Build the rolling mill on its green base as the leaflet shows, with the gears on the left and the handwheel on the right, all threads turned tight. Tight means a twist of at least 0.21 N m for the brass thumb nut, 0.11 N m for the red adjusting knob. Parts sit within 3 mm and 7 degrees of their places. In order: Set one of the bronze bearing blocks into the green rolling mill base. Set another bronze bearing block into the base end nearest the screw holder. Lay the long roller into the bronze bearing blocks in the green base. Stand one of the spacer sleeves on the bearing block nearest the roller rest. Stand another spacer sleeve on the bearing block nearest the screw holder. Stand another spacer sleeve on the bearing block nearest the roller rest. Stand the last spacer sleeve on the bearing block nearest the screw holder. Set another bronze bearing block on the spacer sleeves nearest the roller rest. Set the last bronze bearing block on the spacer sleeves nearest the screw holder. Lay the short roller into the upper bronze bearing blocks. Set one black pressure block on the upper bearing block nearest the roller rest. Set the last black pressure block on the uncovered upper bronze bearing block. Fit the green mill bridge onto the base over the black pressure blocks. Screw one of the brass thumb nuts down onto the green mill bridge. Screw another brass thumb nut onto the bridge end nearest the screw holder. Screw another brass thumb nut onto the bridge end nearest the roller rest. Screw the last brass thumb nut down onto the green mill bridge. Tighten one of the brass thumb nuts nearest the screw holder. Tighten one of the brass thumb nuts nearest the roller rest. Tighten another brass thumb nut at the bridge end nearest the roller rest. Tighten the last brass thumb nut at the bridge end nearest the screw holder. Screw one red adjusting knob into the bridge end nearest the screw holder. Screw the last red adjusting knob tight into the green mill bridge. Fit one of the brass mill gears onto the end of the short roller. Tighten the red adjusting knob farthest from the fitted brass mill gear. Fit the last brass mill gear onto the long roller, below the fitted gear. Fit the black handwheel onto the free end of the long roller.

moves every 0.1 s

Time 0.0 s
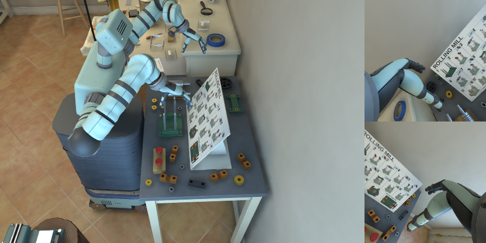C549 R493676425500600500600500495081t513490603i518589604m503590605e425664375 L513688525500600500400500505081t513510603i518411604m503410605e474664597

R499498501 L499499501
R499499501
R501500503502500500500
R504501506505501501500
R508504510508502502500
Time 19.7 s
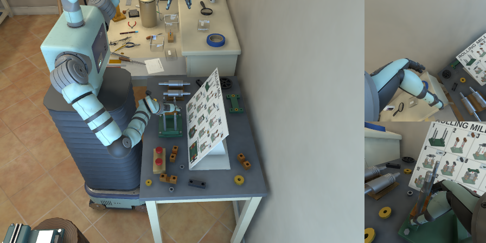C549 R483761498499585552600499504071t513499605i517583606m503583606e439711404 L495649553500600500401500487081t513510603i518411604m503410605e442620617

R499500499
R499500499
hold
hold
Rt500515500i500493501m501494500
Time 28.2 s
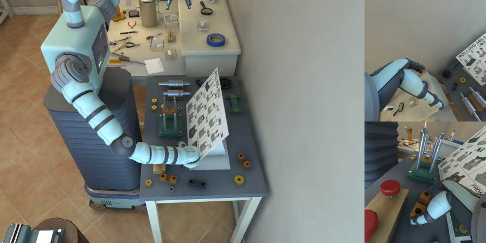C549 R490772438452587512523499597071t512500605i518582605m504583605e446700397 L495649553500600500401500487081t513510603i518411604m503410605e442621617

R500475501499502499500
R503463507494510494500
R505454513489521489500
R504452518488528488500
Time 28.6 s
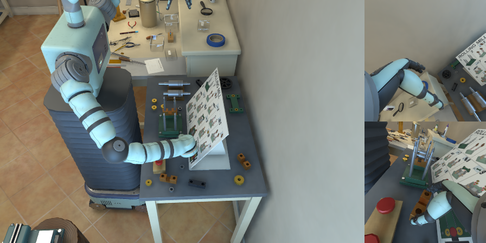C549 R492758441462592510539506592071t512500605i518582605m504583605e440690385 L495649553500600500401500487081t513510603i518411604m503410605e441620617

R502454521490531490500
R498452521498533495500
R494450521508533499500
R489455521513531501500
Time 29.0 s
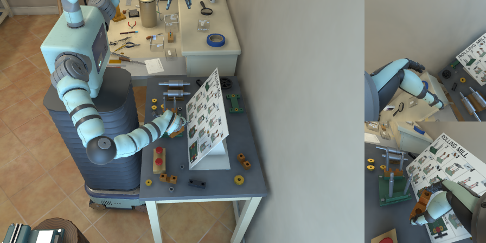C549 R492737450478595521578505562071t512500605i518582605m504583605e434676375 L495649553500600500401500487081t513510603i518411604m503410605e442621617

R486464523515529501500
R485476527513527501500
R486487529509525502500t503529498i499479501m499489500
R489495528506522502500
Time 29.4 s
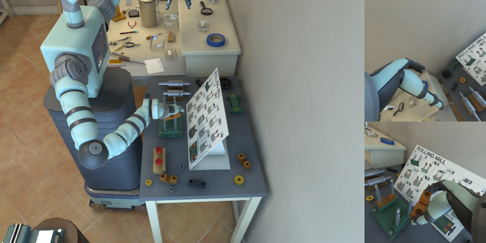C549 R486727462490589544597499525071t512500605i518582605m504583605e429681374 L495649553500600500401500487081t513510603i518411604m503410605e442621617

R493501526504519502500
R496504518503513501500
R497505509501507500500
R497503503
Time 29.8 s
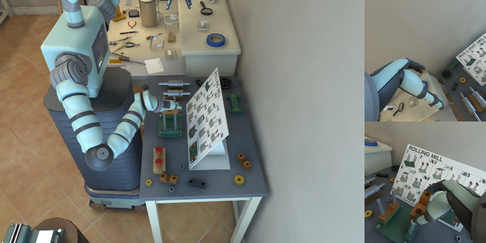C549 R485728471498587549600499504070t512500604i518582605m503583605e429693380 L495649553500600500401500487081t513510603i518411604m503410605e442621617

R498501500
hold
hold
hold
R498498500
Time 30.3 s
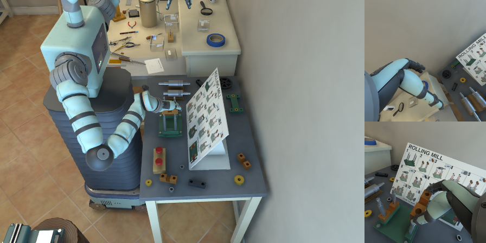C549 R485729471498587549600499504070t512500604i518582605m503583605e429694381 L495649553500600500401500487081t513510603i518411604m503410605e442621617

R497500500
R498503500
R499506500
R499510500
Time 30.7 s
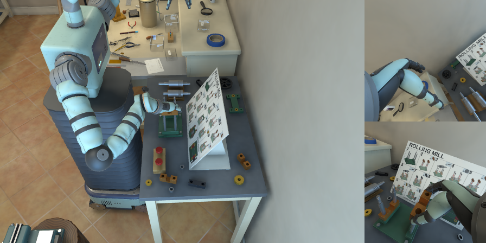C549 R484732471498587549600499504070t512500604i518582605m503583605e428695381 L495649553500600500401500487081t513510603i518411604m503410605e442621617

R499512500
R499510500
R498508500
R498506500
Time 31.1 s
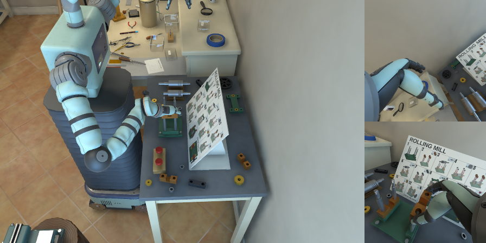C549 R484738471498587549600500504070t512500604i518582605m503583605e426698382 L495649553500600500401500487081t513510603i518411604m503410605e442621617

R499504500
R499502499500500500500
R499501499
hold
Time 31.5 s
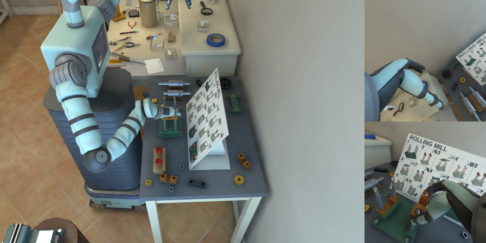C549 R484739471498587549600500504070t513500604i518582605m503583605e426699382 L495649553500600500401500487081t513510603i518411604m503410605e442621617

hold
hold
R499510500
R499523500
R499531500
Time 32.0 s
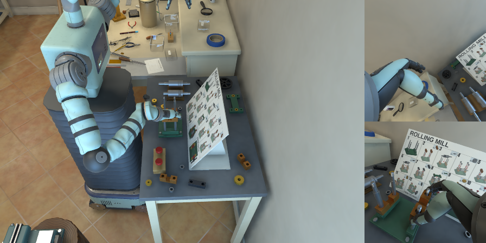C549 R484743471498587549600500504070t513499604i518582605m503583605e424702384 L495649553500600500401500487081t513510603i518411604m503410605e442621617

R499534500
R499530500
R498522499e497507506
R499513499
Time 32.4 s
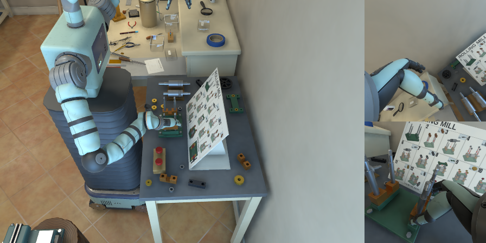C549 R484759471498587549600500504071t513499604i518582605m503582605e421707387 L495649553500600500401500487081t513510603i518411604m503410605e442621617

R499505500t501530498m501490500
R499501500
R499500500
hold
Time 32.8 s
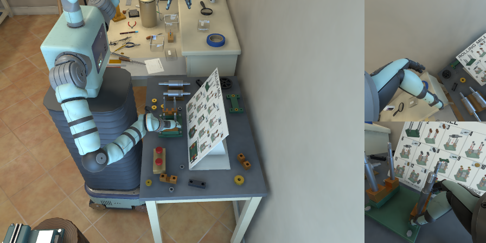C549 R484761471498587549600500504070t512499604i518582605m503583605e421708388 L495649553500600500401500487081t513510603i518411604m503410605e442620617

R499499500
R499500499
R499500499
hold
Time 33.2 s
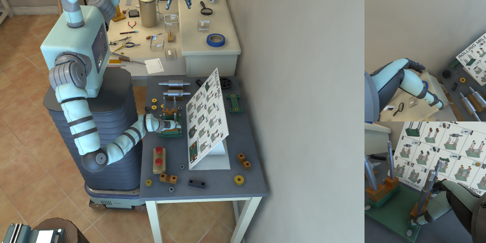C549 R484762471498587549600500504070t512499604i518582605m503583605e420709388 L495649553500600500401500487081t513510603i518411604m503410605e442620617

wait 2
R499500500t501515500i499490501m500495500
Rt499500500i499500500m500500501
Rt500499500i500501500m500501500
Rt500499500i500501500m500501500
Rt500499500i500501500m500502499
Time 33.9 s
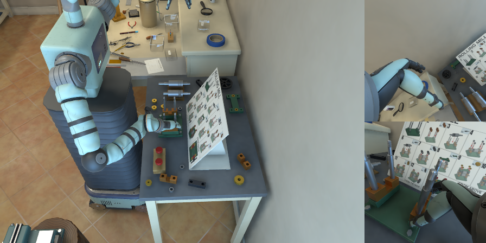C549 R484762471498587549600500504075t512497604i518584605m504584606e420709388 L495649553500600500401500487081t513510603i518411604m503410605e442620617

Rt500498500i500502500m500503500
Rt500492499i500505499m500505500
Rt501493499
hold
Rt501499500
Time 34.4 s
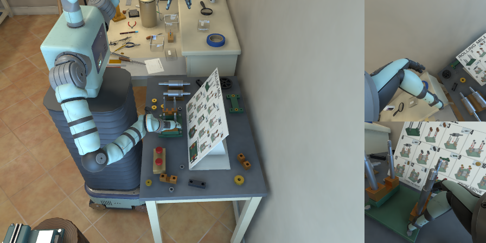C549 R484762471498587549600500504081t512489603i518589604m503589605e420709388 L495649553500600500401500487081t513510603i518411604m503410605e442620617

hold
Lm500501500
R499487500 L499511501500507502500t500494501i500506501m500506500
R499470500 L498530503500519504500t500489501i500511501m500512500
R500454500 L498545506500528506500t500488501i500512501m500512500
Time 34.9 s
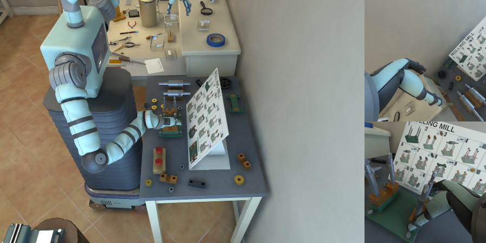C549 R484753471498587549600500504081t513489603i518589604m503589605e421707386 L495658553496600501400496507070t513502605i518420606m504419605e440625620

R500443501e516475486 L498555507500534507500t500495500i500504500m500505500
R500442497499498501500e520467484 L497560506499536506500t500496500i500504500m500504500
R500446490496496501500e520460483 L496561505498536505500t500495500m500502500
R503464474491492501500e512453479 L496560504498535505500t500482500i500511500m500507500
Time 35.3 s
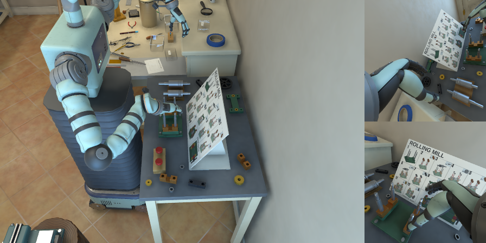C549 R484730467496589545600500508081t513489603i518589604m503590605e429693380 L494686556487599504419487557058t513495605i518425606m504424605e435636626

R505490454484486501500 L496560504498534504500t500497500i500501500m500501500
R506504442483485499500 L494561504498533502500t500504500
R506507439486488497500 L494560504497532501500
R504507441488492495500 L493559505497531499500
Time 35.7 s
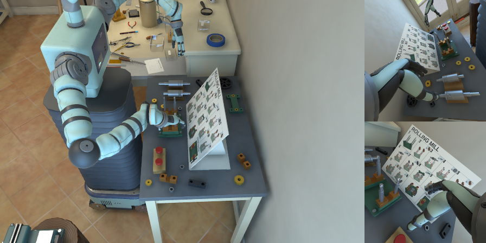C549 R487732441492597522596502527081t513489603i518589604m503590605e424672370 L492713558486599506457488590057t513495605i518426606m504425605e438649627

R503506445488493494500 L493560507497529496500
R502504453488494495500 L493559507496525494500e505534497
R502503462489494496500 L494558507495521494500
R502503472491495497500 L495554507496516494500
